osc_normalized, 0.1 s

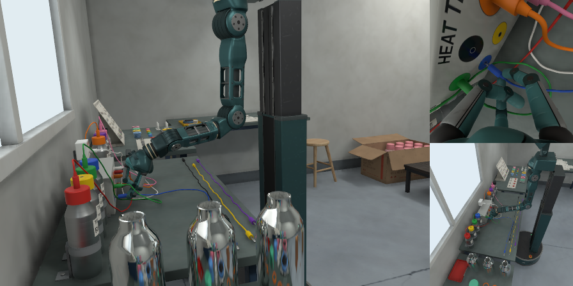R 504 77 47, 45 0 -89, -89 1 -45, 18, tips 0 30 106, 9 5 153, -10 6 153. Base. Camera 497 1277 447, -25 -95 -20, -96 26 -5

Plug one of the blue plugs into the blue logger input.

[0.000, 0.000, 0.000, 0.000, 0.000, 0.000, 0.96, 0.000, 0.000, 0.000, -0.025, -0.014, -0.020, 0.024, -0.014, -0.016, 0.000, 0.000, 0.000]
